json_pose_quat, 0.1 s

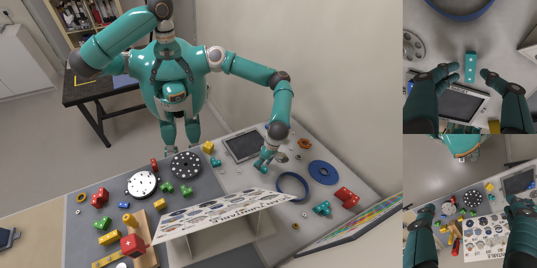R 303 30 401, 0 0 -100, 0 100 0, 126, tips 0 -75 146, 12 74 147, -12 74 147. L 492 402 47, 0 0 -100, 60 -80 0, 37, tips 0 28 146, 12 -27 146, -12 -27 146. Base. Camera 903 93 787, -64 4 -76, 9 100 -2
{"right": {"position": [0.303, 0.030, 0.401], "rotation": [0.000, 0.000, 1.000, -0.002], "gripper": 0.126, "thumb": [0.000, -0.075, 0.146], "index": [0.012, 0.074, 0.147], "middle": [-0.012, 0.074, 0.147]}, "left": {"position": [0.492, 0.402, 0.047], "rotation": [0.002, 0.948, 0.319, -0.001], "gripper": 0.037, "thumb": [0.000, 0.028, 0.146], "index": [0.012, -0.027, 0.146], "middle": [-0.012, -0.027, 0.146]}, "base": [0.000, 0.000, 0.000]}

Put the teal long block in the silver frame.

{"right": {"position": [0.303, 0.029, 0.401]}, "left": {"position": [0.492, 0.402, 0.037], "rotation": [0.002, 0.948, 0.319, 0.001], "gripper": 0.036, "thumb": [0.000, 0.025, 0.146], "index": [0.012, -0.025, 0.146], "middle": [-0.012, -0.025, 0.146]}}
